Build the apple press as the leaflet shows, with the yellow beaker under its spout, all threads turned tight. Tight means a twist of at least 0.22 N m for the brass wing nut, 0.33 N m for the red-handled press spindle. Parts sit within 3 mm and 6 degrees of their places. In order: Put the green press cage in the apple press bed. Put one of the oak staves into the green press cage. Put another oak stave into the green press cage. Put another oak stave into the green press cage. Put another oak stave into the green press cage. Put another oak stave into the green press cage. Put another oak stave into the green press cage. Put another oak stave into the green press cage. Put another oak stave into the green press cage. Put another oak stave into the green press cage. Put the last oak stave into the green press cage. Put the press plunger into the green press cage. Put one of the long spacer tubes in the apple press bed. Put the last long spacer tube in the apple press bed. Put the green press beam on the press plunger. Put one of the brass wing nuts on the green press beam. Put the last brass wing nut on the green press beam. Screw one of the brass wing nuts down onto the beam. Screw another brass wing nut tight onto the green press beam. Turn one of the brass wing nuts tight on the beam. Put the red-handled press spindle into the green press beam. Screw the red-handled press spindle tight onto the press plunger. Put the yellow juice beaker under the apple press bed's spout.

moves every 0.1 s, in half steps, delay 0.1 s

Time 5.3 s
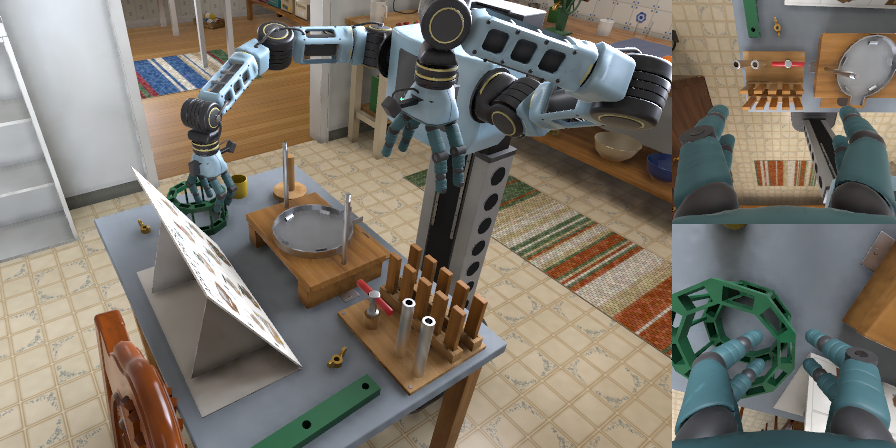C536 R428668495500600500585499447043t519470631i519530631m481530631r481470631e463592561 L535596420500600500444500583112t519566631i519434631m481434631r481566631e609564420

hold
hold
Rt500512500i500488500m500488500r500512500
hold
Rt500513500i500487500m500487500r500513500
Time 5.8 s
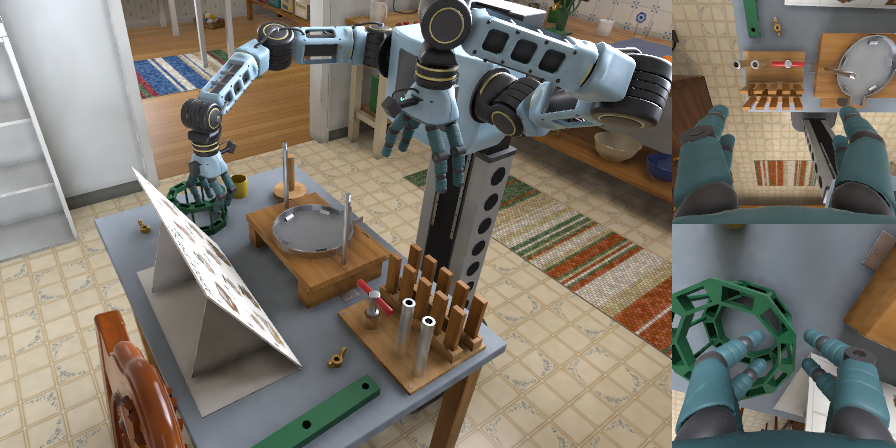C536 R428668495500600500585499447034t519475631i519526631m481526631r481474631e463592561 L535597420500600500444500583112t519566631i519434631m481434631r481566631e609564420

Rt500511500i500488500m500488500r500512500
Rt500507497i500489496m500489496r500511496
Rt500515492i500476488m500476488r500523488
Rt500523486i500464477m500464477r500535478
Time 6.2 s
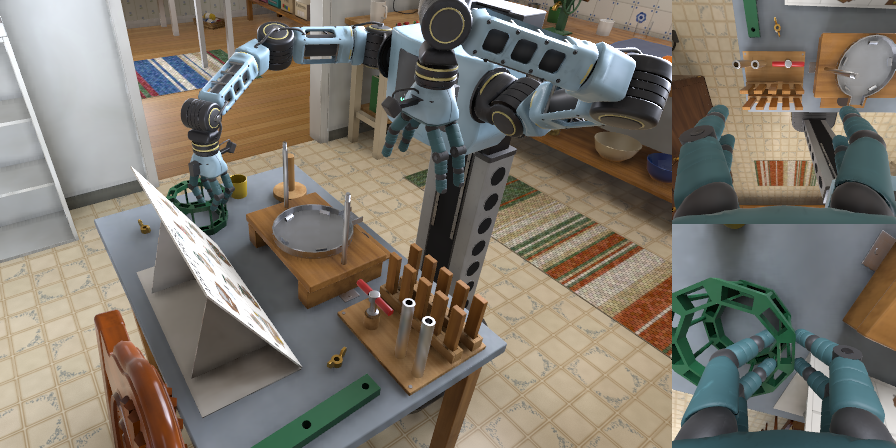C536 R428668495500600500585499447017t518484631i519517632m481517632r481483632e463592561 L536597420500600500444500583112t519566631i519434631m481434631r481566631e609564420

Rt500524487r500535478
R501490503i500465478m500465478r500535478
R501478503
R511448497500498500500i500465477m500465477
R530410486502494501500e505448498
